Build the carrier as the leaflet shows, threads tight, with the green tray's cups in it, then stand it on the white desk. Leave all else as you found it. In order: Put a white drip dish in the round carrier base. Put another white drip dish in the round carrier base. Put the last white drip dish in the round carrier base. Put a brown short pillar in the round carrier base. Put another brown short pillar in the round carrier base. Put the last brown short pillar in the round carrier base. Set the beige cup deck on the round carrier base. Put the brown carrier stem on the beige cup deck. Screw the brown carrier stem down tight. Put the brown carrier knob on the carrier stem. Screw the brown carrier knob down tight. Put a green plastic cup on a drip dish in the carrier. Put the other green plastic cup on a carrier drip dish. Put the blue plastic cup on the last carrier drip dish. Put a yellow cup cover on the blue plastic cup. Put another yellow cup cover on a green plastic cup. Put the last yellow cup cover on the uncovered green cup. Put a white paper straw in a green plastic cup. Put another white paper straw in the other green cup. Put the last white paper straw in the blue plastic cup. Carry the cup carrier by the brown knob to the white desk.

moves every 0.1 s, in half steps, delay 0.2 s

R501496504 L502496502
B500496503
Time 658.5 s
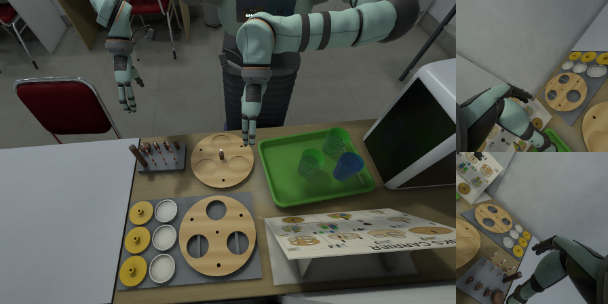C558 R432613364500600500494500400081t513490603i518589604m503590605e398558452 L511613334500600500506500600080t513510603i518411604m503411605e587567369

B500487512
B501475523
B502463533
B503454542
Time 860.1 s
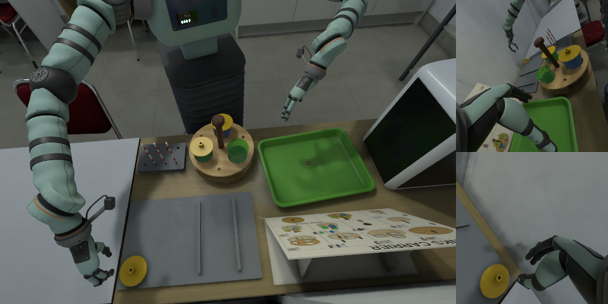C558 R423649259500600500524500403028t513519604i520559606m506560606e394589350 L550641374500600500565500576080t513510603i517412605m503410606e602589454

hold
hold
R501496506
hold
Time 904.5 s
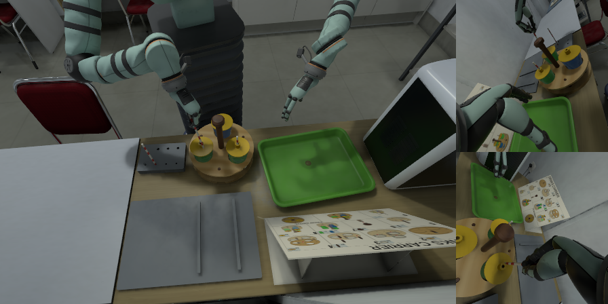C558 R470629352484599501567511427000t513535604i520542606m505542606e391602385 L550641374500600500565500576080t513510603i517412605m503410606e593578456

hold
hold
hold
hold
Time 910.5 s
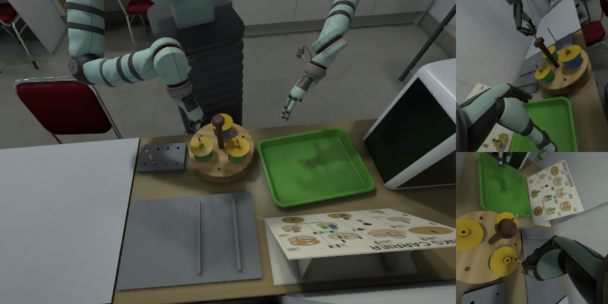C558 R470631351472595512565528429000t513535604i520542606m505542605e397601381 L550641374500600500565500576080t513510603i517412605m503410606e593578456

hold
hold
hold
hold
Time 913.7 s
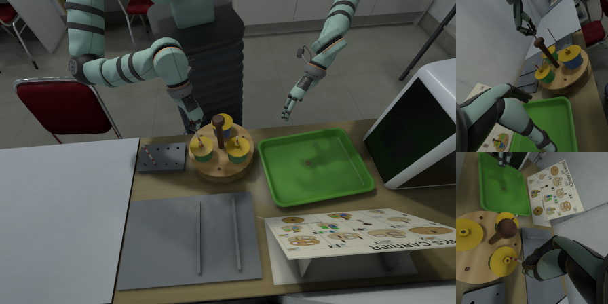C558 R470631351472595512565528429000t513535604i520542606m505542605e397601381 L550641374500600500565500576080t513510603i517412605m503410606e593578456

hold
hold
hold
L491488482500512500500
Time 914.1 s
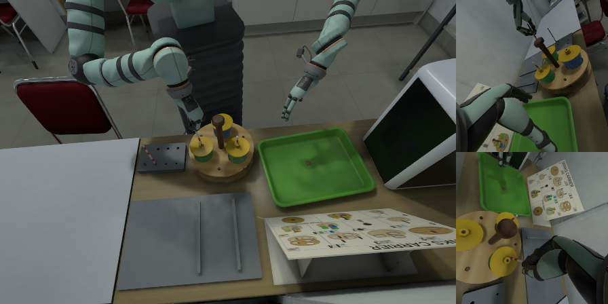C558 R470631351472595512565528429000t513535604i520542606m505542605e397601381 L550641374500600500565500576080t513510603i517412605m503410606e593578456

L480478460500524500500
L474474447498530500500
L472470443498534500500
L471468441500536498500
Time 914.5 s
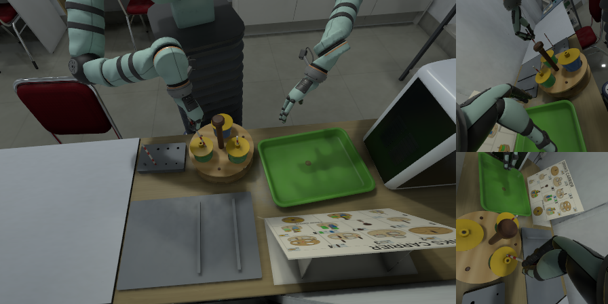C558 R470631351472595512565528429000t513535604i520542606m505542606e397601381 L547637367499600500576501565080t513510603i517412605m503410606e590578447

R498496502 L471470441500536498500
L472470443500536500500
L472470443498534500500
L472470443498534500500
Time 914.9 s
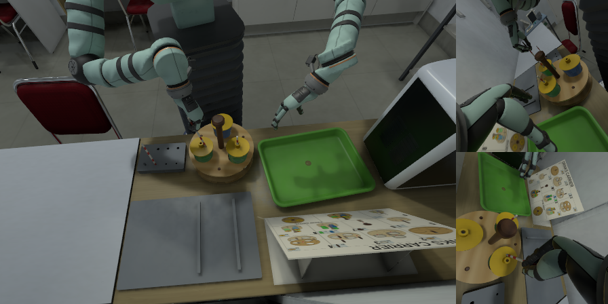C558 R470631351472595512565528429000t513535604i520542606m505542606e397601381 L541631353500600500591500541080t513510603i517412605m503410606e583576429

L474470445498534498500
L475472452498530498500
L480478460500524500500
L489486480500514500500
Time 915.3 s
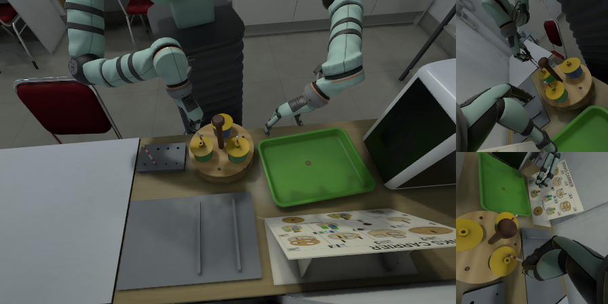C558 R470631351472595512565528429000t513535604i520542606m505542606e397601381 L535626341500600500599500517080t513510603i517412605m503410606e571572413

hold
L499496504
hold
L500498502
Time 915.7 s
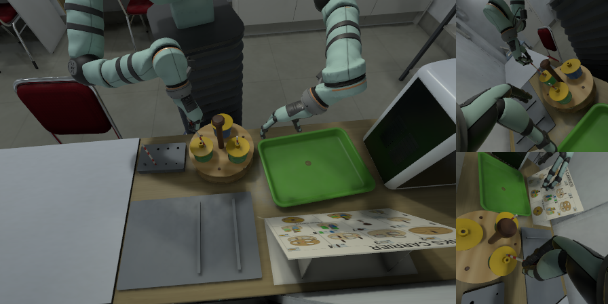C558 R470631351472595512565528429000t513535604i520542606m505542606e397601381 L534624338500600500599500510080t513510603i517412605m503410606e566570409

hold
hold
hold
hold
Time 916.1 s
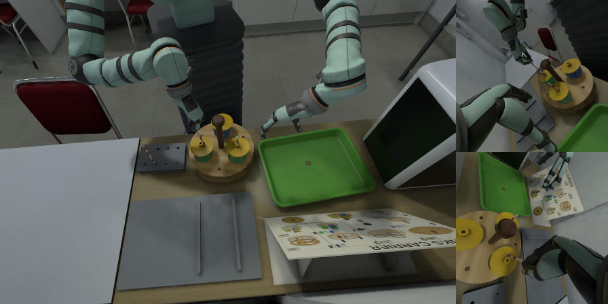C558 R470631351472595512565528429000t513535604i520542606m505542606e397601381 L534624338500600500599500511080t513510603i517412605m503410606e566570409

hold
hold
hold
hold
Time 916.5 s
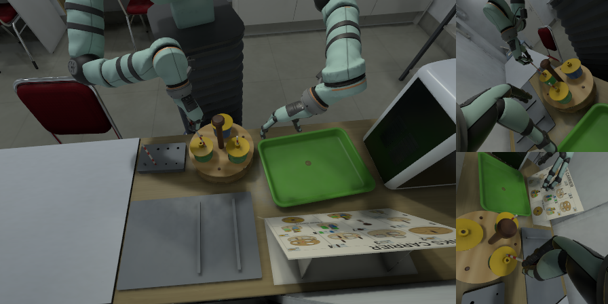C558 R470631351472595512565528429000t513535604i520542606m505542606e397601381 L534624338500600500599500511080t513510603i517412605m503410606e566570409

hold
hold
hold
hold
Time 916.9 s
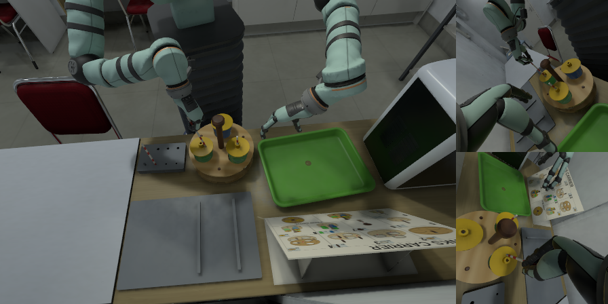C558 R470631351472595512565528429000t513535604i520542606m505542606e397601381 L534624338500600500599500511080t513510603i517412605m503410606e566570409

hold
hold
hold
hold
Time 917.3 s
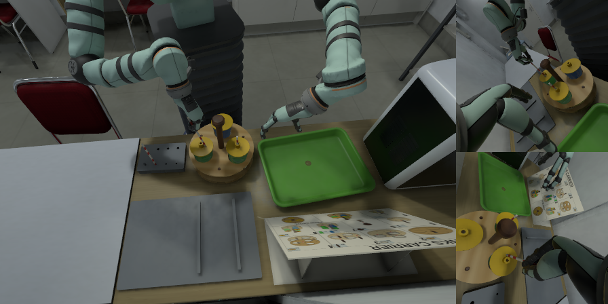C558 R470631351472595512565528429000t513535604i520542606m505542606e397601381 L534624338500600500599500511080t513510603i517412605m503410606e566570409

hold
hold
hold
hold
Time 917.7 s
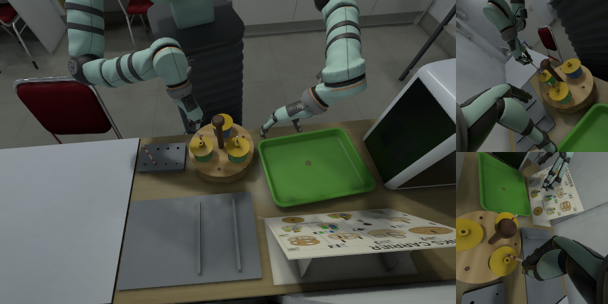C558 R470631351472595512565528429000t513535604i520542606m505542606e397601381 L534624338500600500599500511080t513510603i517412605m503410606e566570409

hold
R498490502
R496484501
R496488501
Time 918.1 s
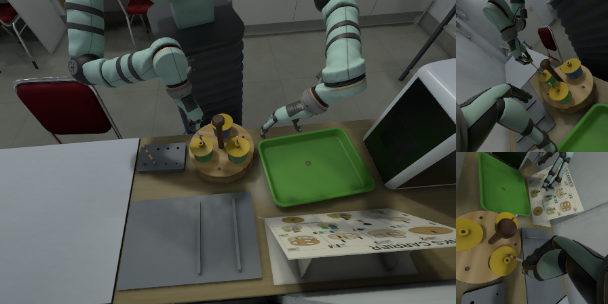C558 R470631351472595512565528429000t513535604i520542606m505542606e397601381 L534624338500600500599500511080t513510603i517412605m503410606e566570409

R498494502
hold
hold
hold
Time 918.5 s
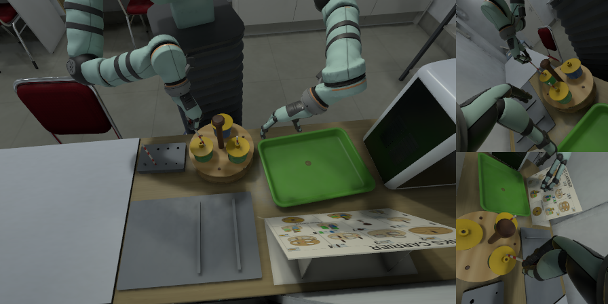C558 R469629351472595512565528429000t513535604i520542606m505542606e397600380 L534624338500600500599500511080t513510603i517412605m503410606e566570409

hold
R499496504
hold
hold
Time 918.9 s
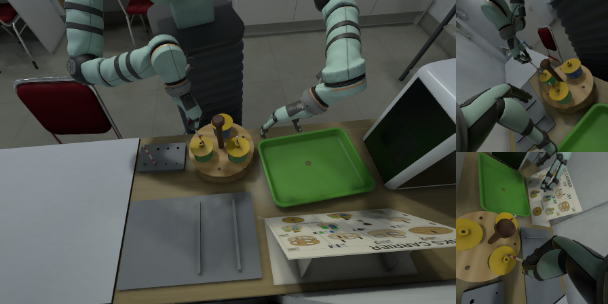C558 R469629351472595512565528429000t513535604i520542606m505542606e397600380 L534624338500600500599500511080t513510603i517412605m503410606e566570409

hold
hold
hold
hold
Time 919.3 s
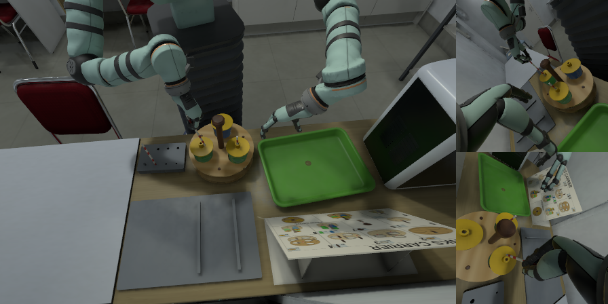C558 R469629351472595512565528429000t513535604i520542606m505542606e397600380 L534624338500600500599500511080t513510603i517412605m503410606e566570409

hold
hold
hold
hold
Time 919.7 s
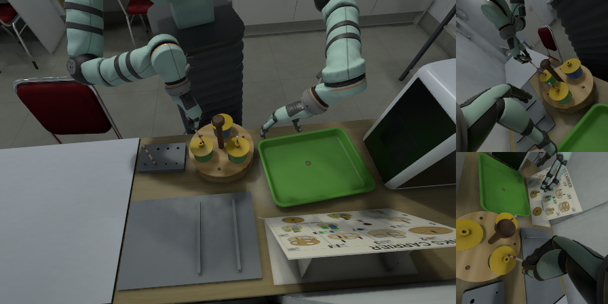C558 R469629351472595512565528429000t513535604i520542606m505542606e397600380 L534624338500600500599500511080t513510603i517412605m503410606e566570409

hold
hold
hold
hold
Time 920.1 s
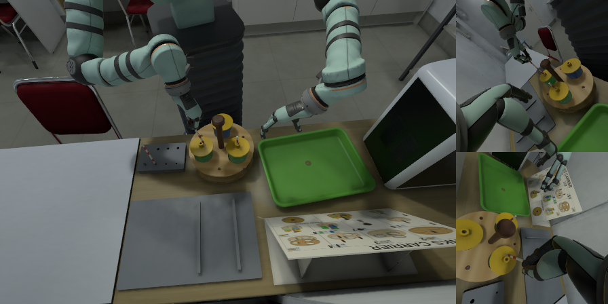C558 R469629351472595512565528429000t513535604i520542606m505542606e397600380 L534624338500600500599500511080t513510603i517412605m503410606e566570409

hold
hold
hold
hold
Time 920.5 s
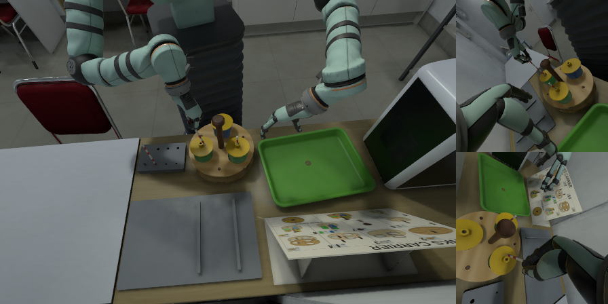C558 R469629351472595512565528429000t513535604i520542606m505542606e397600380 L534624338500600500599500511080t513510603i517412605m503410606e566570409

hold
hold
hold
hold
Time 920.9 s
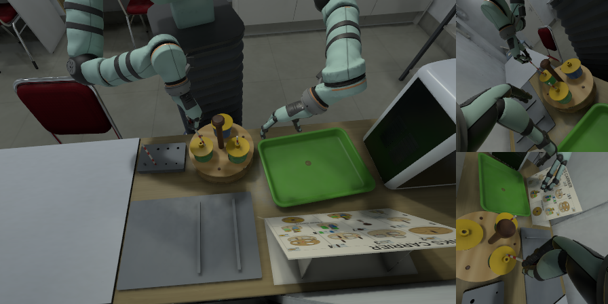C558 R469629351472595512565528429000t513535604i520542606m505542606e397600380 L534624338500600500599500511080t513510603i517412605m503410606e566570409

hold
R500484502
R502474502500500502500
R503478505499500508500
